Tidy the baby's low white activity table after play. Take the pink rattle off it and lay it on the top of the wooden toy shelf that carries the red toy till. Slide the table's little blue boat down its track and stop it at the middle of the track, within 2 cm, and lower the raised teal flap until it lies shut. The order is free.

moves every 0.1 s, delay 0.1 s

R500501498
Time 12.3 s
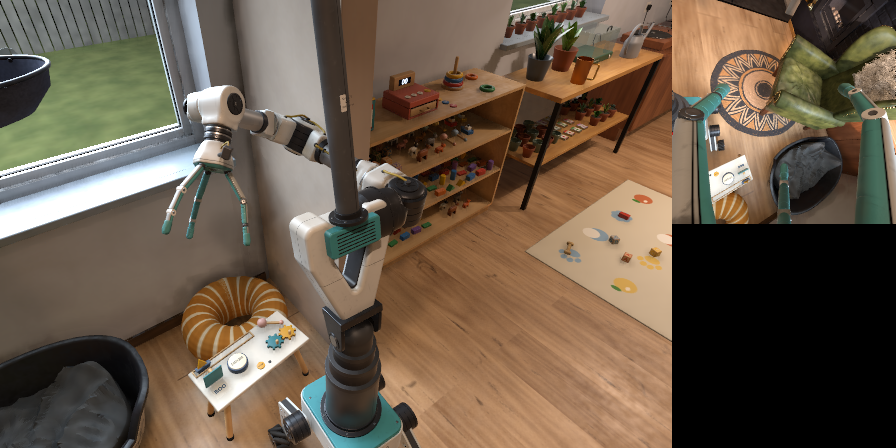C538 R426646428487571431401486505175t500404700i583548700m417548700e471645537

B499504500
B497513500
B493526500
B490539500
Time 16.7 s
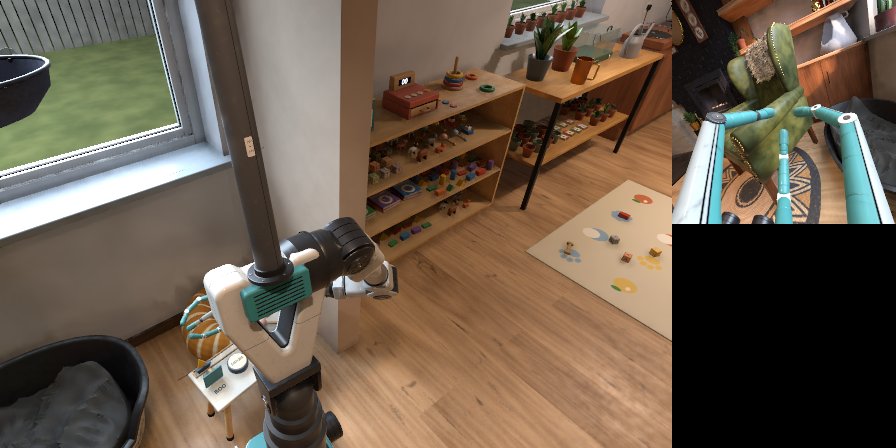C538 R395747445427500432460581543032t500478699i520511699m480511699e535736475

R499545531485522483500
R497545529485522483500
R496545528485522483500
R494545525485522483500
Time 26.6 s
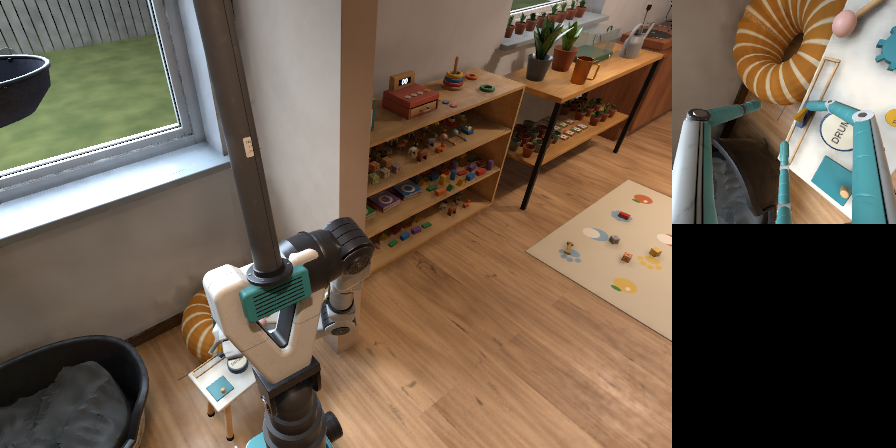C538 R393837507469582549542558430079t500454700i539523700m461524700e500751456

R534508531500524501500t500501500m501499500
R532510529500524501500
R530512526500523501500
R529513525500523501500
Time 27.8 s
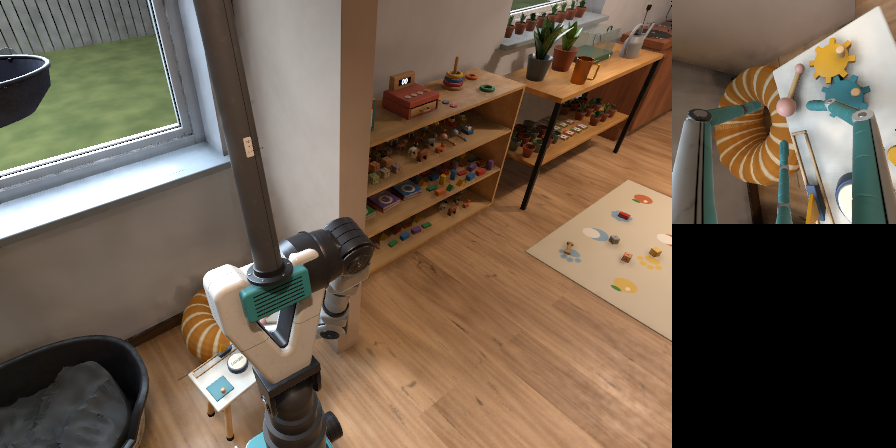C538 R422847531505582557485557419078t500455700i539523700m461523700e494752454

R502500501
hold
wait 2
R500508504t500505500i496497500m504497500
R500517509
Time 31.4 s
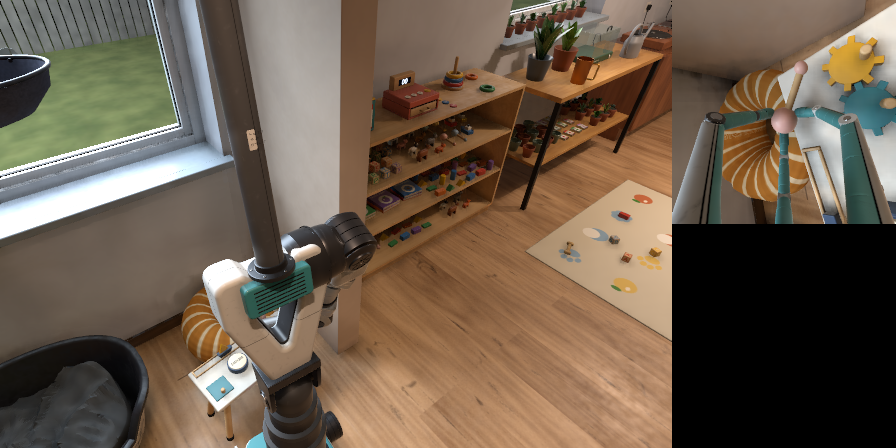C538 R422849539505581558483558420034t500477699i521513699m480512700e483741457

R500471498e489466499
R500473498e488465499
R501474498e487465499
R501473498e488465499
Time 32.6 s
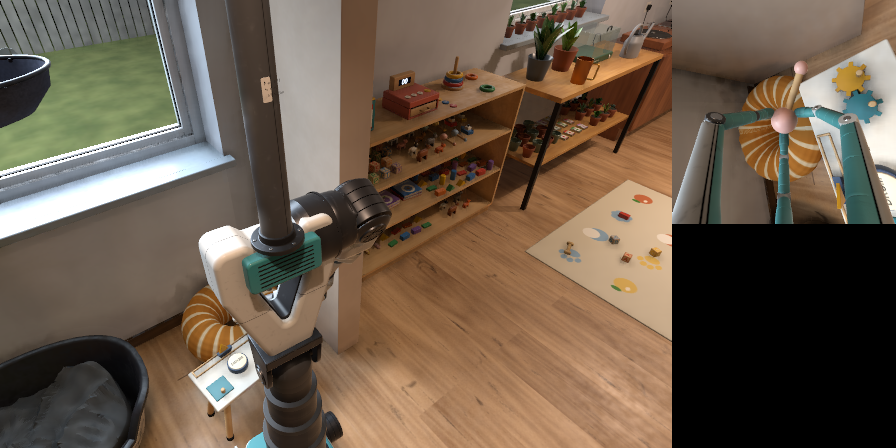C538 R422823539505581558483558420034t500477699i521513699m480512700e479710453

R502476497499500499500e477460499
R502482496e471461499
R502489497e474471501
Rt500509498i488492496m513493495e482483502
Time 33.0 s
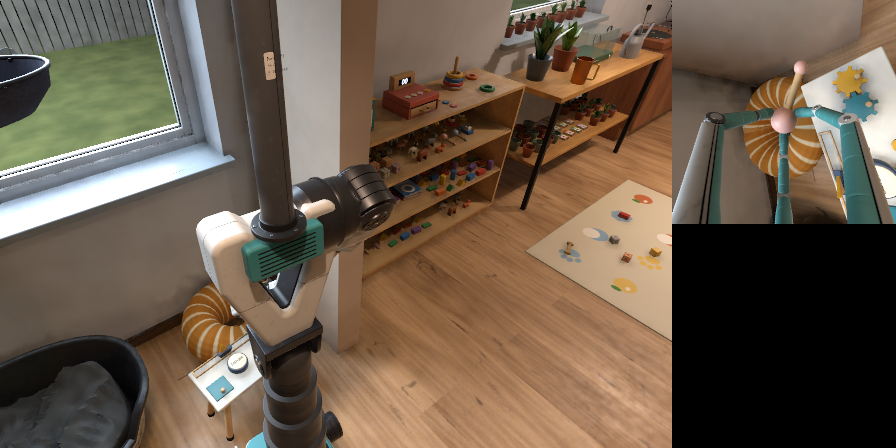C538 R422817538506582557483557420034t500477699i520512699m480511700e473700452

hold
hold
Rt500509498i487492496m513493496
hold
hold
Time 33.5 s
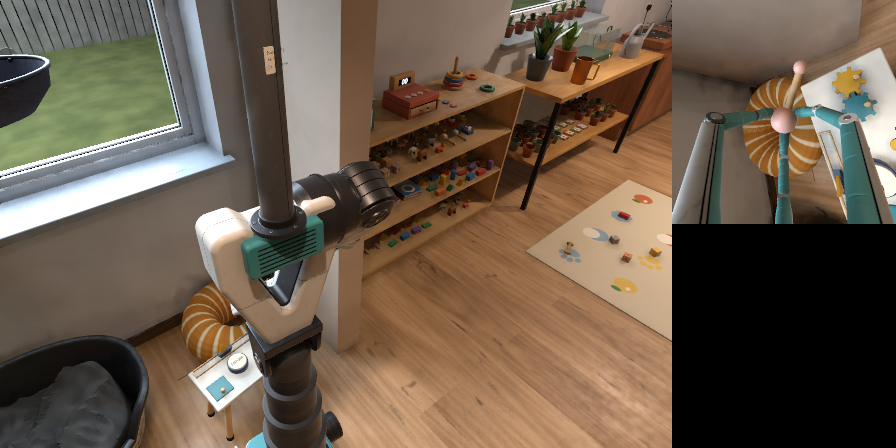C538 R422817538506582557483557420035t500476699i521512699m480512699e472699452

R500491495500498500500
R501483496500496500500e523509500
R501475496500495500500e533512499
R501462497501493501500e541514496
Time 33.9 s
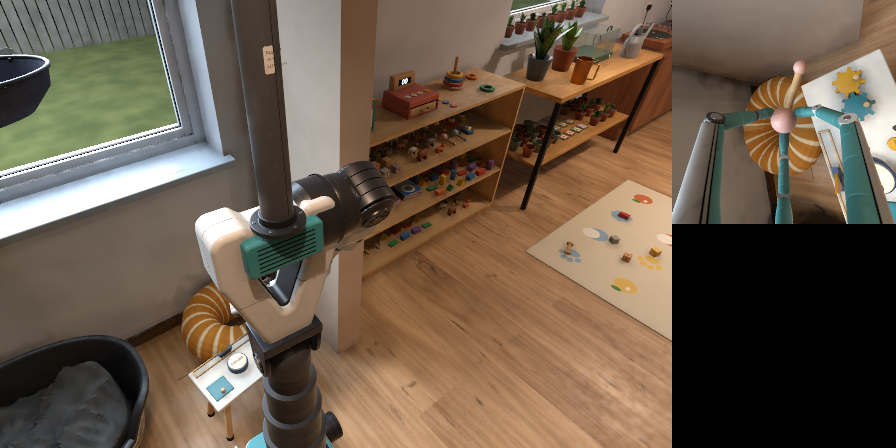C538 R422814537504582557486557419035t500476699i521512699m480512699e480702451

R501450497501490500500e548514496
R503439495501488500500e552512498
R503432494501487500500t500511497i484491495m515491495
R502429493501486500500t500513497i482490494m517490494
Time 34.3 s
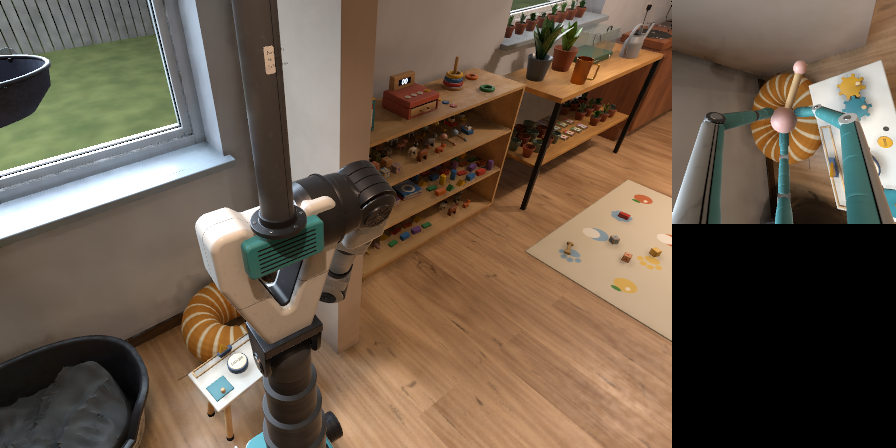C538 R422796536497582557495557418034t500476699i521512699m480512699e498707448

R501428493501486500500i482489494m517489494
R501428493500486499500
R501428493500486499500
R500428492500485499500t500513496
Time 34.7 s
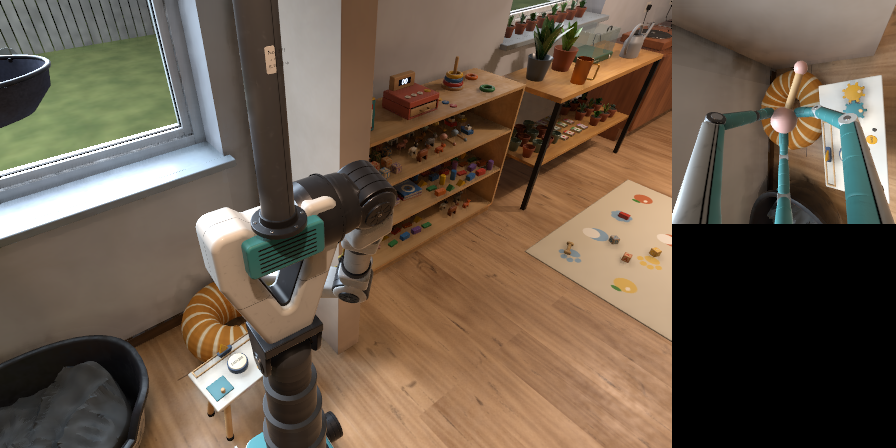C538 R422772535488582556508557418034t500477699i521512699m480511699e511707450

R500428492500485500500
R500428492500485500500
R501428493500486500500e519487524
R500428493500486500500e518484530
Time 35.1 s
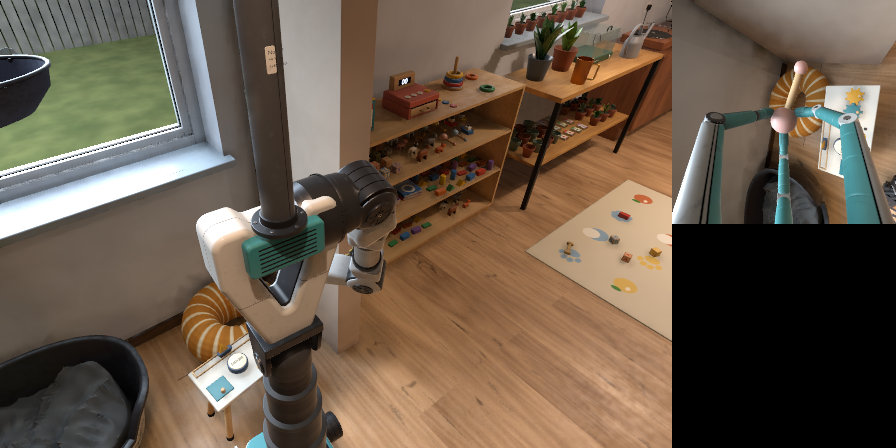C538 R422749532478582553522557421034t500477699i521512699m480511699e519704457

R500428493500486500500e516480534
R500429493500486499500e514478537
R500429492500485499500e510478535
R500429492500485499500e507478534
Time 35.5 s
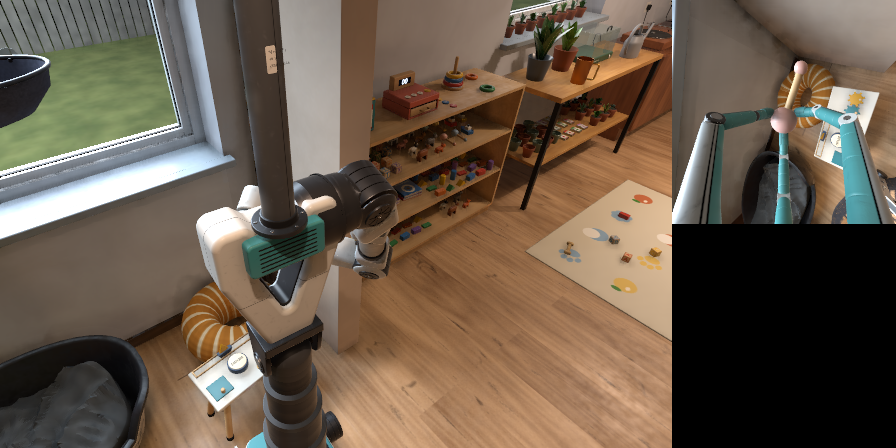C538 R421725530470582549534558426034t500477699i521512699m480511699e523698466

R500429493500485499500e504477534
R500431493500486500500e502476533
R500435494500487500500e500476531
R500444494500489500500e500479527
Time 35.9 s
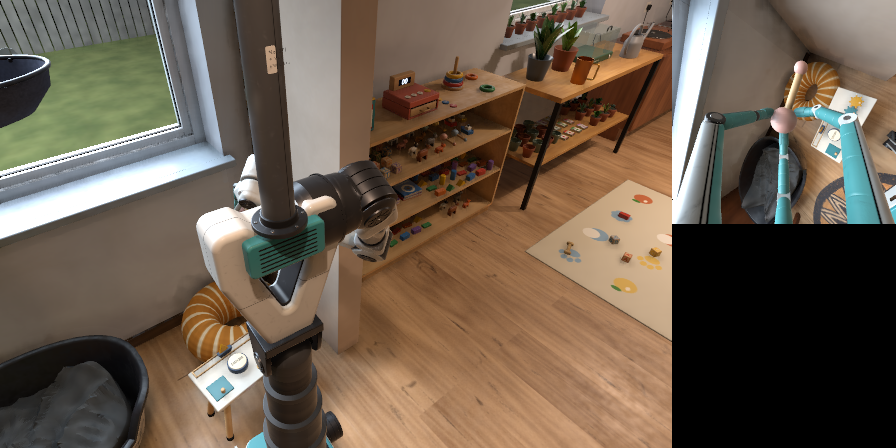C538 R421703528462581544545558432034t500477699i521512699m480511699e522692476

R500455495500491499500e500482522
R500470496500494499500
hold
hold
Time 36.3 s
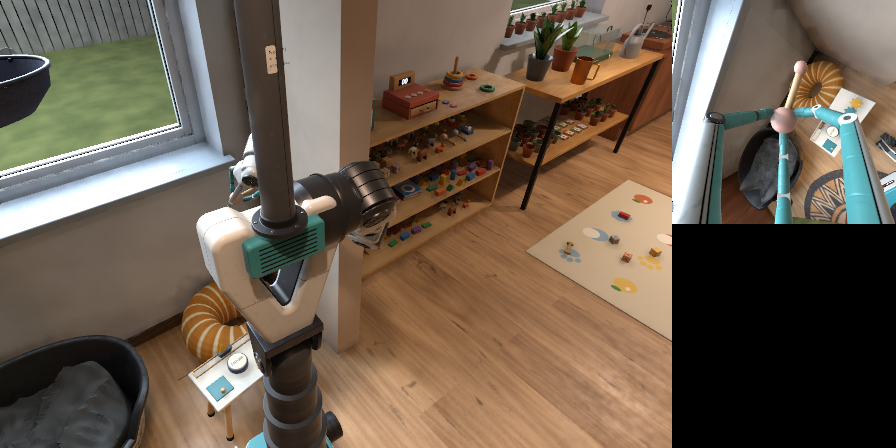C538 R421691527459582541551558436034t500477699i521512699m480511699e519687482

hold
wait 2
Rm518491494
R498501497
hold
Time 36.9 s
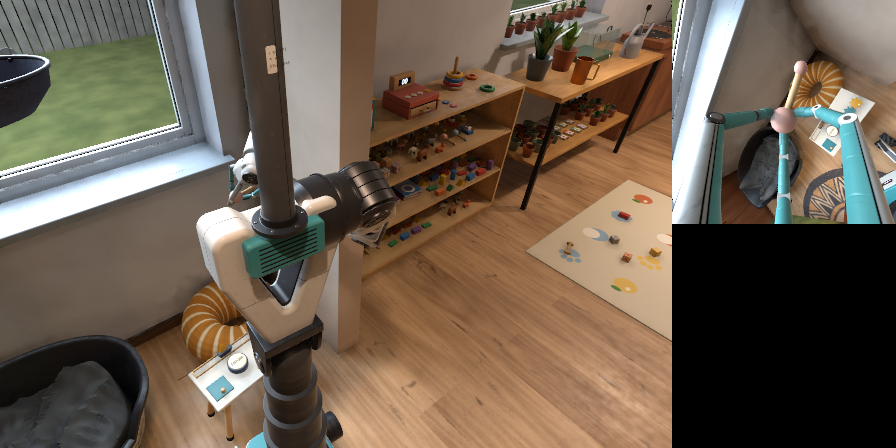C538 R421690527459582541551557436034t500477699i521512699m480512699e519687482

Rt500511497i484490494m515491495
Rt500508498i487491495m512493496
hold
Ri487492496
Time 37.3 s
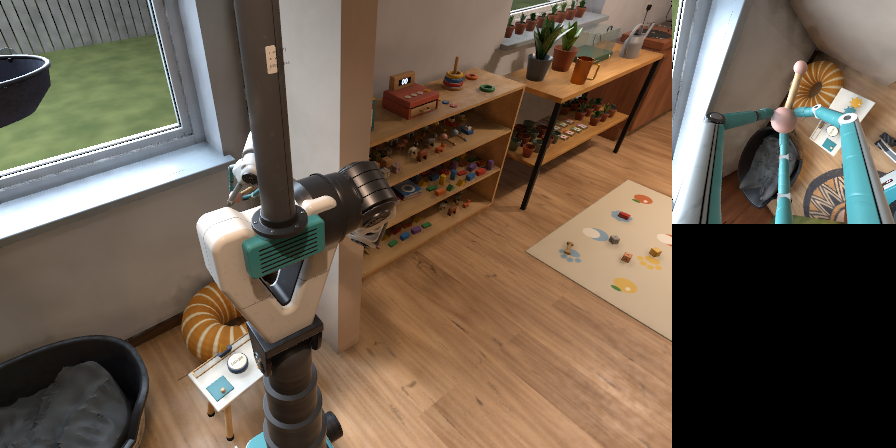C538 R421691527459582541551557436034t500476699i521512699m480512699e519687482

hold
hold
B497498500
B490493500
B482486499
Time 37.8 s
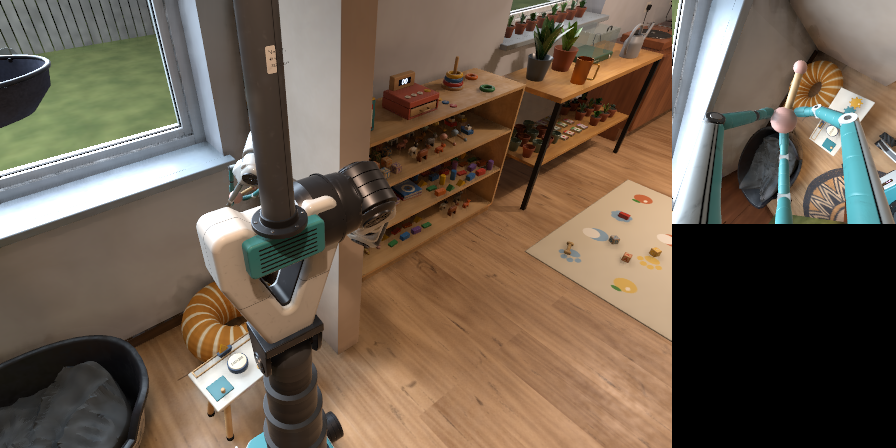C538 R422691526460582541551557436034t500476699i521512699m480512699e521687481

B475480499
B468474499
B460469500
B454466500
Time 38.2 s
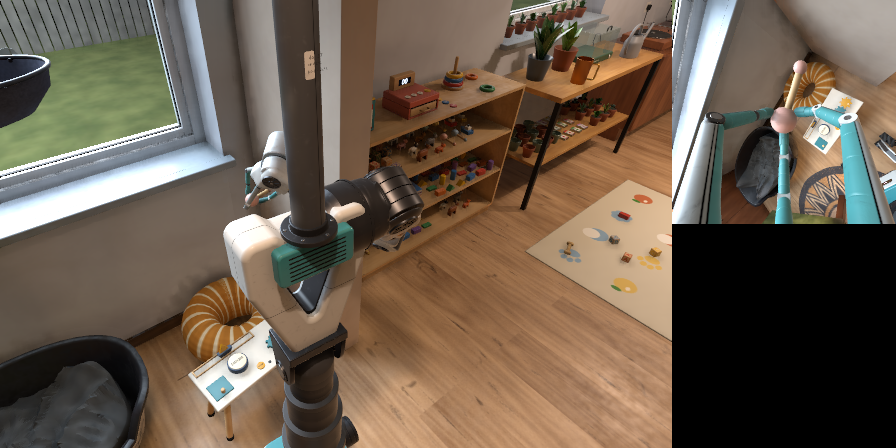C538 R440691521460582541551557436034t500476699i521512699m480512699e538687476

B450464499
R492502497 B447463498
B446461498
B447459498
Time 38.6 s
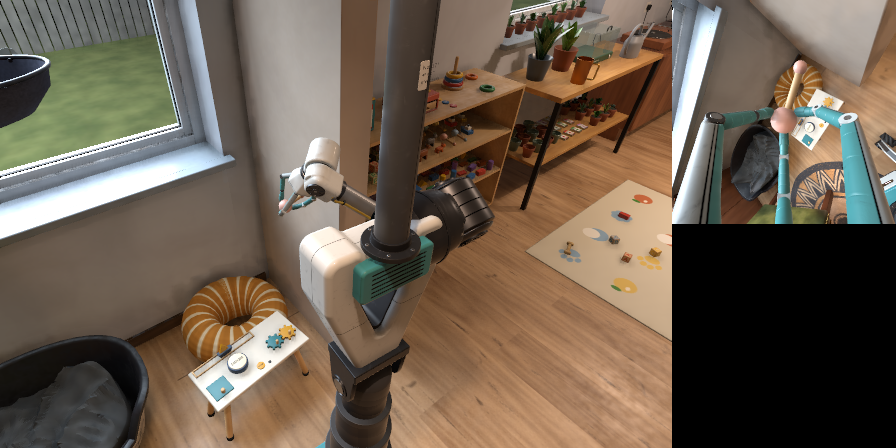C538 R467690511459582541551558436034t500476699i521512699m480512699e561687466

R495502498500500500500 B448458498
Rm512492496 B449459498
R500502499 B452461498
B456465498
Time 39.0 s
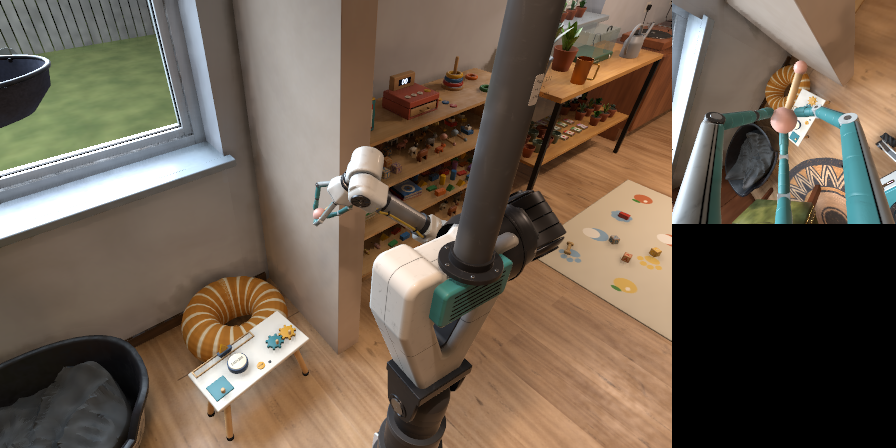C538 R494690502459581542550558436034t500476699i521512699m480511699e588687456

B461469499
B467474499
B474480499
R498501498 B481487500
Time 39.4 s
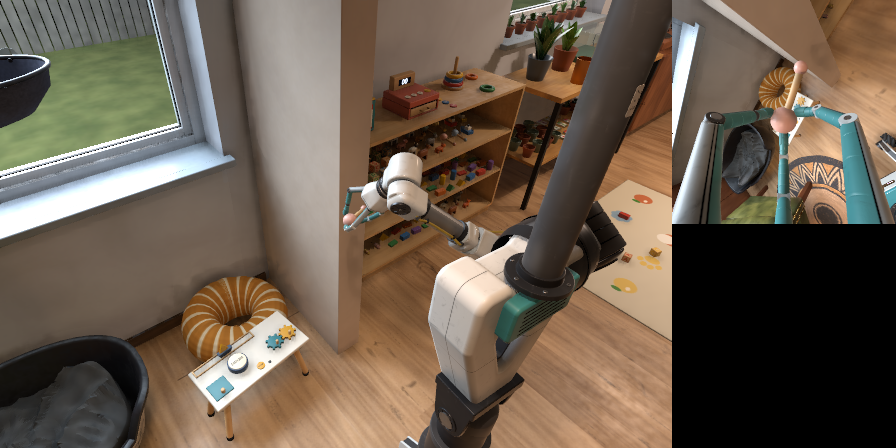C538 R512691496460581542550558435034t500476699i521512699m480511699e606687450

B489493500
B497497500
B502498500
B504495500
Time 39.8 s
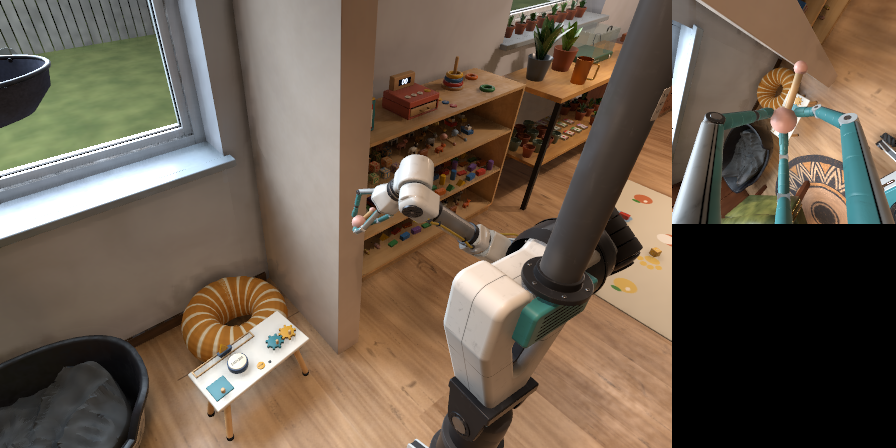C538 R515691495460582542550558435034t500476699i521512699m480511699e610687449

B506490500
B509485501
B512481500
B514478497
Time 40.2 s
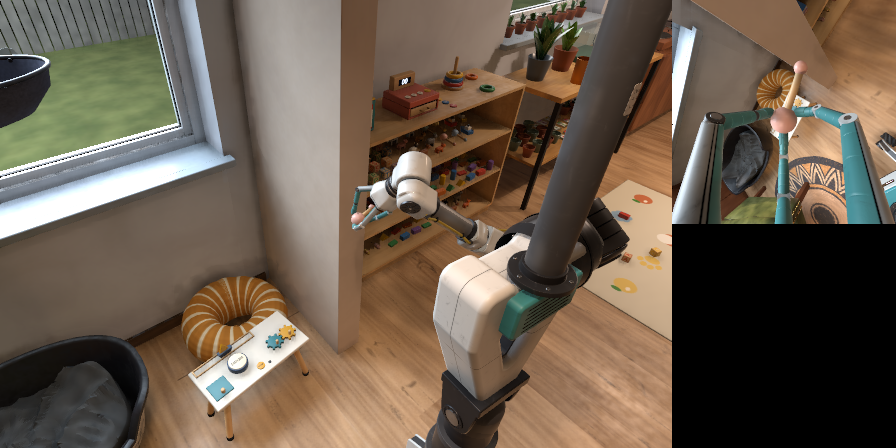C538 R517690500460582542550558436034t500476699i521512699m480511699e615687455

B515475496
B517472496
B520468498
B523464499
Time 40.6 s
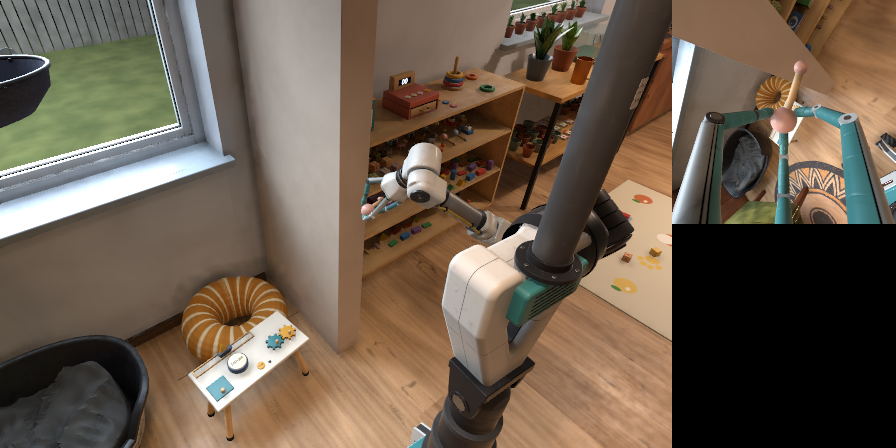C538 R525691513460582542550557435034t500476699i521512699m480511699e625687467

B524460498
B526457498
B527455498
B529453498
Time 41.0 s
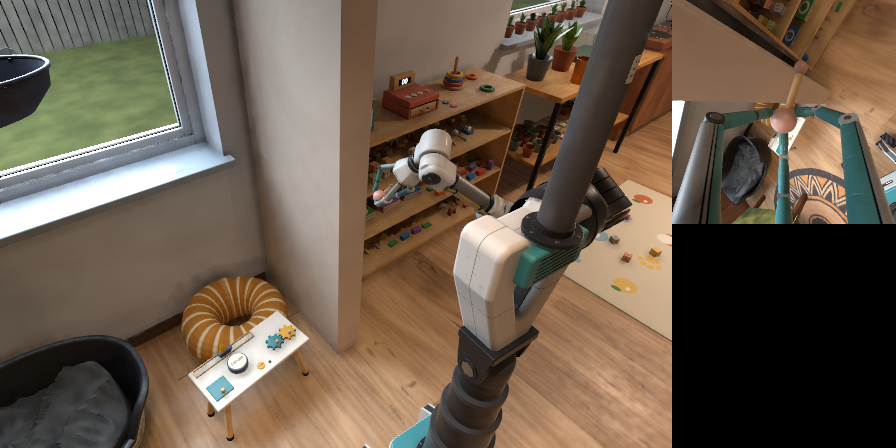C538 R536691533460582542549557435034t500476699i521512699m480511699e636687485

B531451498
B532448498
B533446497
B534444497
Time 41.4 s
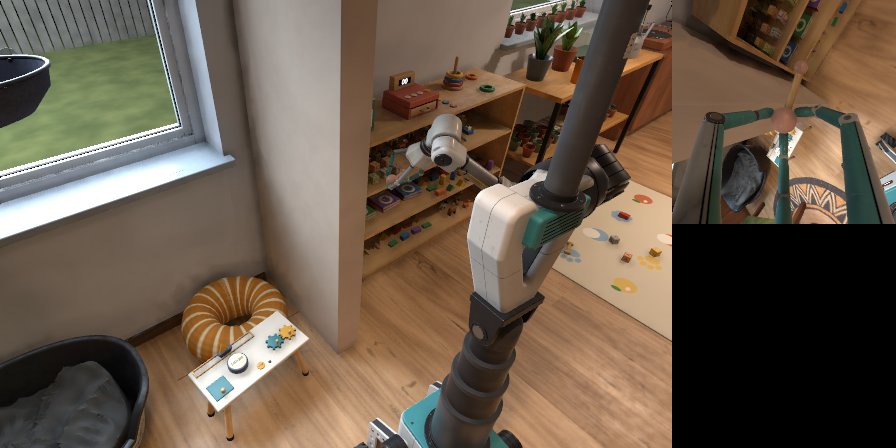C538 R549691557461582542549557434034t500476699i521512699m480511699e648687508

B536442497
B537440497
B537439497
B538438497
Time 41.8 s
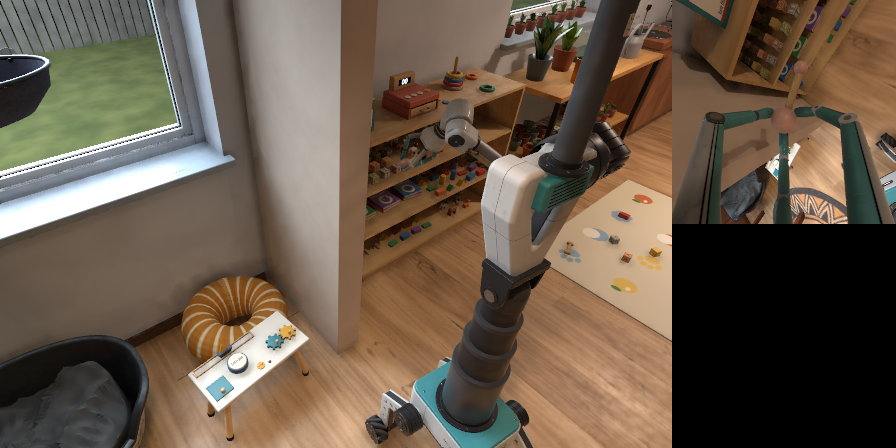C538 R565691584461582543548557434034t500476699i521512699m480511699e664687535

B539437496
B539436496
B539436497
B540436497
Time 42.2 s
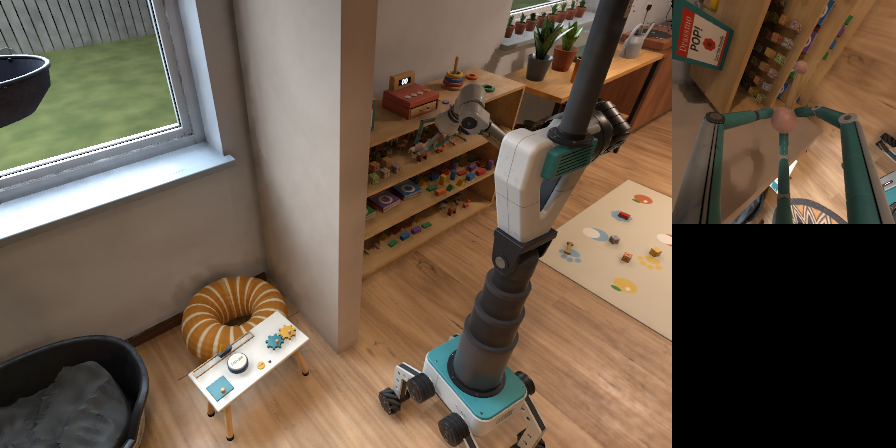C538 R582691613462582543547557433034t500476699i521512699m480511699e680687563

B540436496
B539436496
B539437497
B539437497
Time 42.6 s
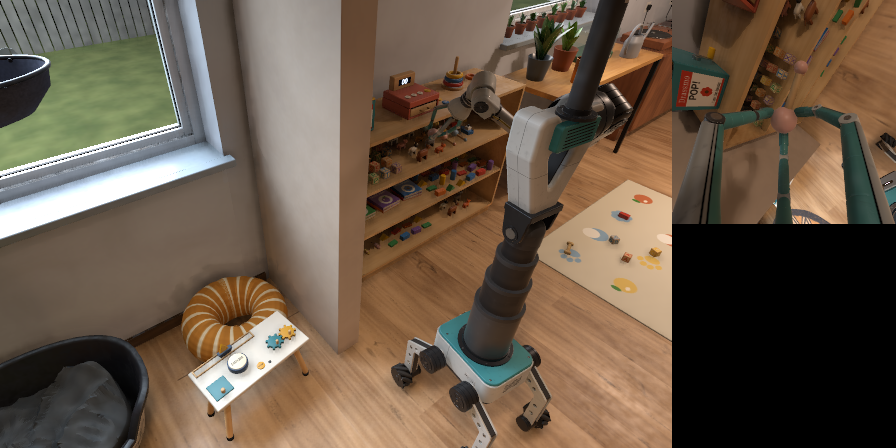C538 R599691642462582543547558433034t500476699i521512699m480511699e697687591

Rt501509498i486492496m511493497 B538438497
B537439497
B536441497
B535442497
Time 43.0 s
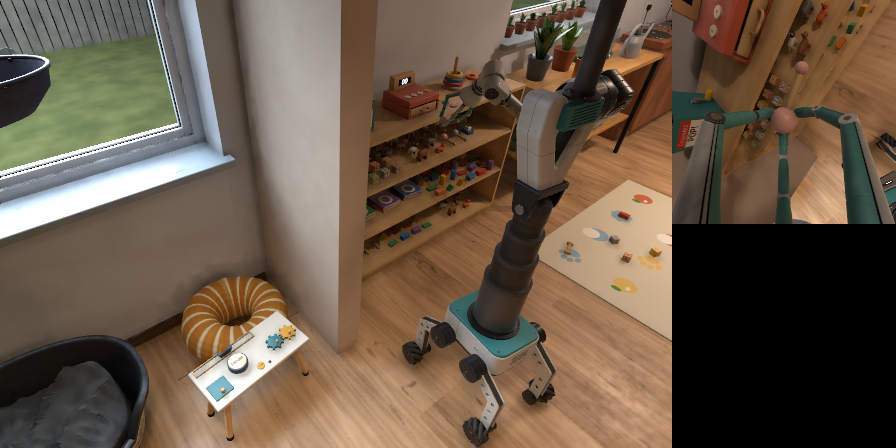C538 R616691670462582544546557432035t500476699i520512699m479511700e713687617

B535444497
B534446497
B532448497
Ri487491496m513494496 B530451497
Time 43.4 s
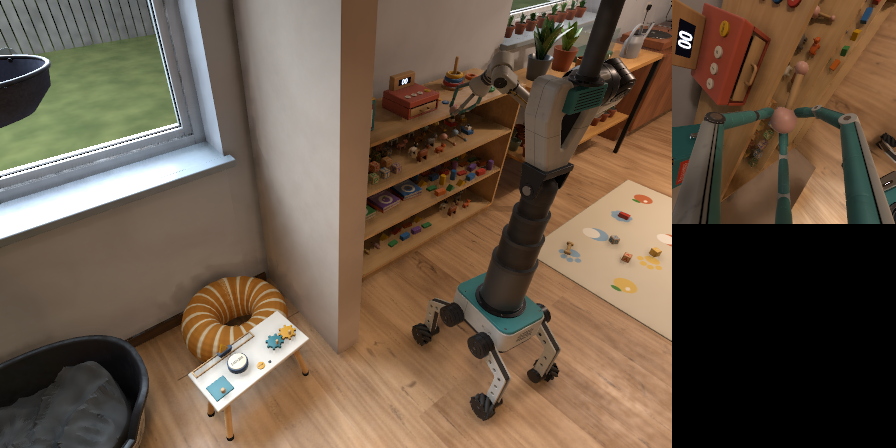C538 R632691694463582544545557432035t500476699i520512699m479511700e728687641

B528453498
B527456498
B526459498
B524462498
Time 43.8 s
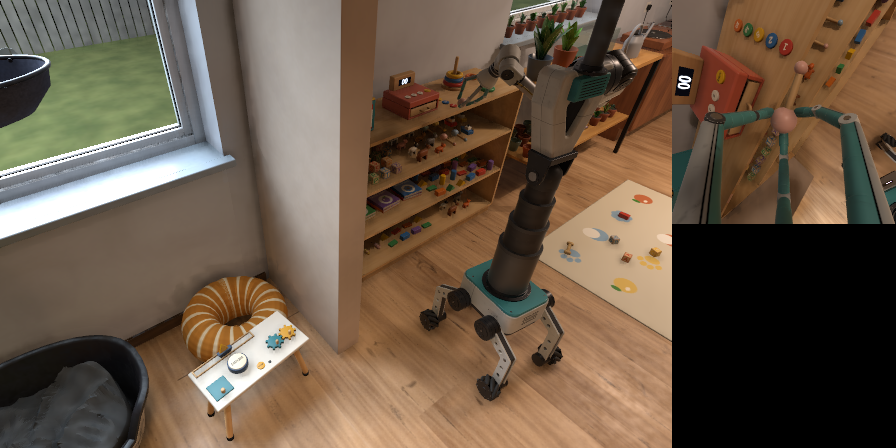C538 R644691714463582544545558432035t500476699i520512699m479511699e740687660

B521465498
B519468498
B517472498
B515475499
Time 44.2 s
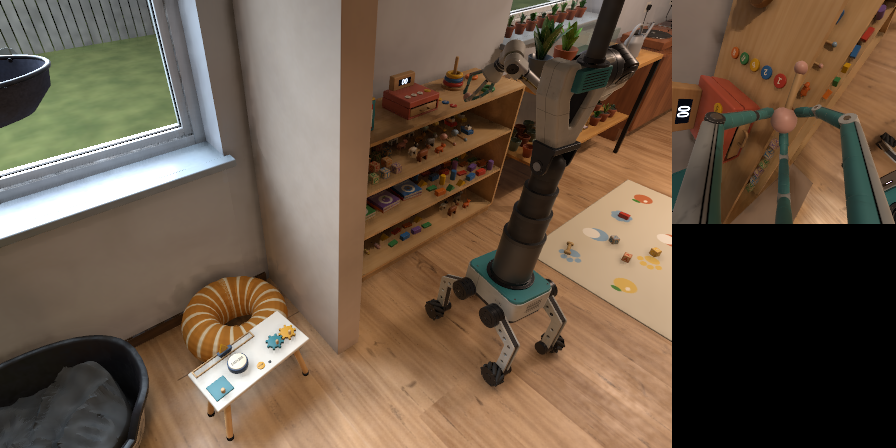C538 R654691728463582545544558431035t500476699i520512699m479511699e749687674

B513479499
B511483499
B509486499
B506490500
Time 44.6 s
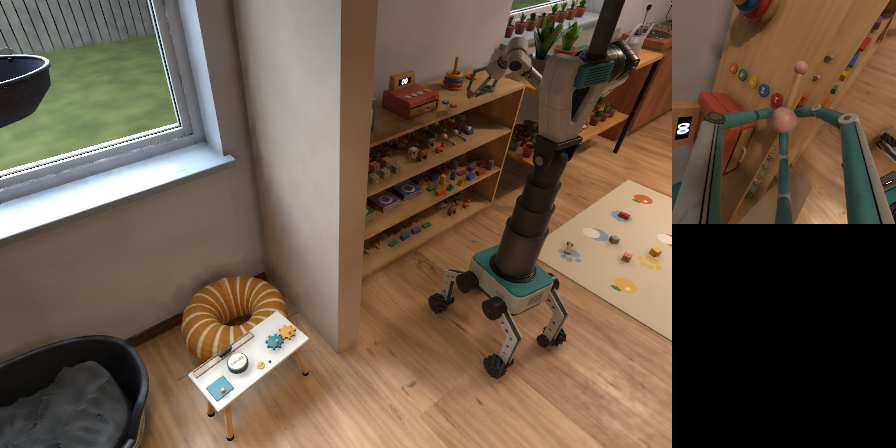C538 R659691737463582545544557431035t500476699i520512699m479511699e754687682

B504494500
hold
hold
hold
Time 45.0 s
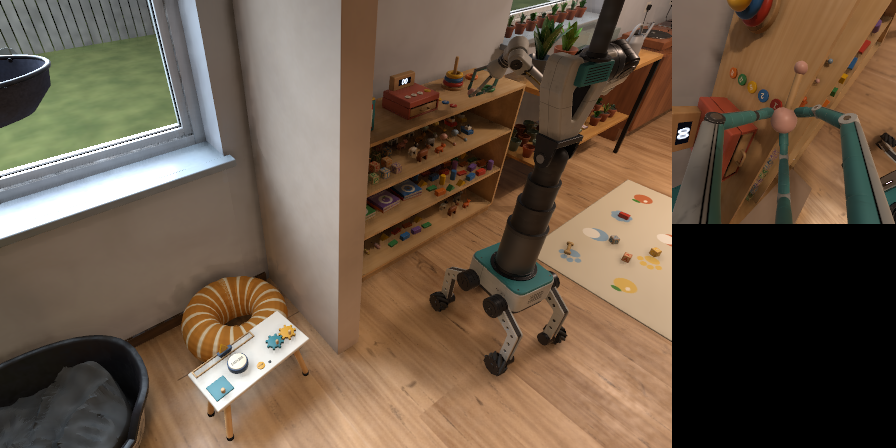C538 R660691738463582545544557431035t500476699i520512699m479511699e755687684

Ri488490496
hold
hold
R500499509
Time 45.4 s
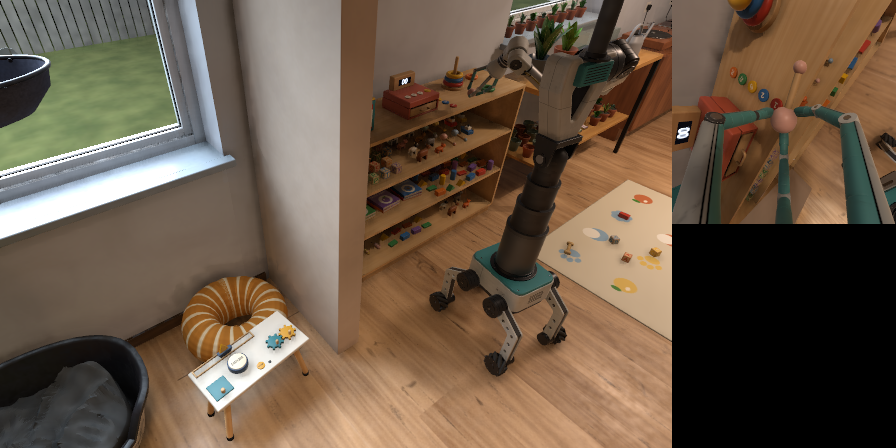C538 R660691738464582545544557431035t500476699i521511699m480512699e755687683

R499498522500501500500
R498498538
R497499550500502500500e493487515
R497500557i487492496e491486516
